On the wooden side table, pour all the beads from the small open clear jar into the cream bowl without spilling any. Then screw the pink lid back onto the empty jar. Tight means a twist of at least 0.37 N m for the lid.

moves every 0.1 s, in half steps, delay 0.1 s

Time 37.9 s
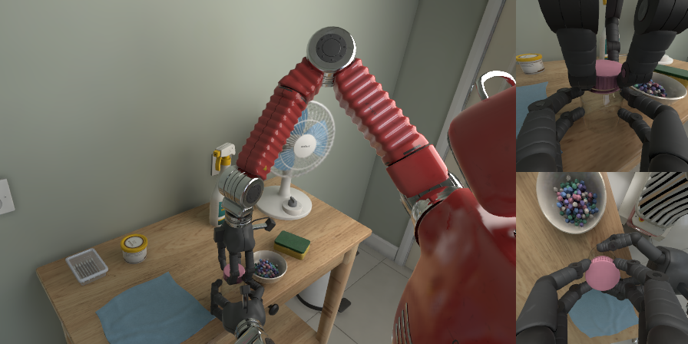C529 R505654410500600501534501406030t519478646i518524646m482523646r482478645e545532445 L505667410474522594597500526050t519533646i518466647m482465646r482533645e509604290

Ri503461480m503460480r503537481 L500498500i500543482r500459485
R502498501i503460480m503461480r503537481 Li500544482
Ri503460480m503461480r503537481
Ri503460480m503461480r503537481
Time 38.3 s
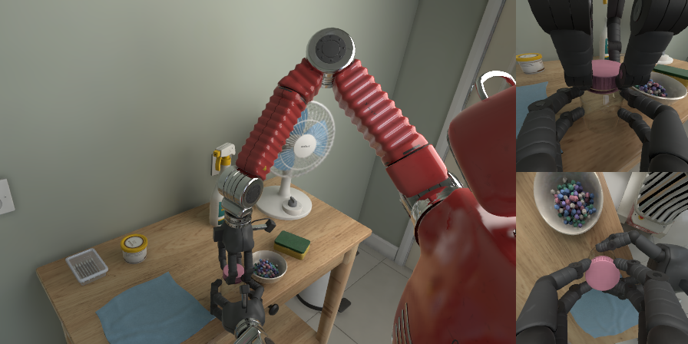C529 R504654410500600501534501406030t519478646i518524646m482523646r482478645e545533445 L505667410474522594596500526050t519533646i518466647m482465646r482533646e509604290

Rt499526488i503462481m503463481r503536482e499496493 Lt500472491i500542483m500542484r500461486
Rt499513495i502480493m502481493r502519493 Lt500486497i500522495m500522495r500480496
Rt499500500i500499500m500499500r500501500 Lt500501500i500500501m500500501r500499500
Rt500499500i500501500m500501500r500499500 Li500499500m500499500r500500501
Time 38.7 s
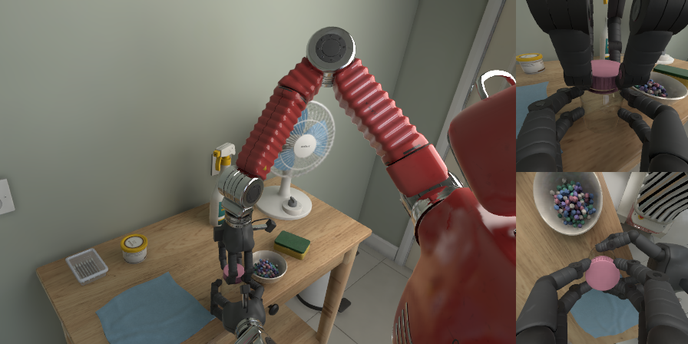C529 R504654410500600501534501406030t519478646i518524646m482523646r482478645e545532445 L505667410474522594596500527050t519533646i518466647m482465646r482533646e509604290

Lr500500499
Rt500500499 Lt500499500i500500499m500500499r500500499
Rt500499500i500501500m500501500r500499500 Lt500501500i500499500m500499500r500501500
Rt500497500i500503500m500503500r500497500 Lt500504500i500495500m500496500r500504500
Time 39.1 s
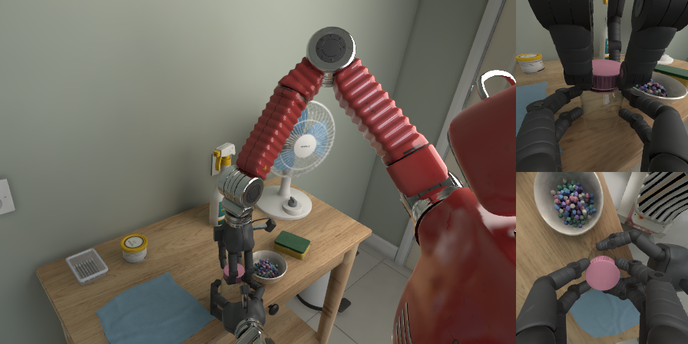C529 R505654411500600501534501406035t519476646i518526646m482525646r482476646e545532445 L505668410474522594596500526055t519535646i518464647m482463646r482535646e509604290

Rt500497500i500503500m500504500r500497500 Lt500505500r500505501
Rt499497500 Li500497500r500503501
Rt499500500i500499500m500499500r500500499 Lt500501500i500500499m500501500
R501490498t500497500i500502500m500502500r500496500 L503496493t500503500i500497500m500498500r500503500
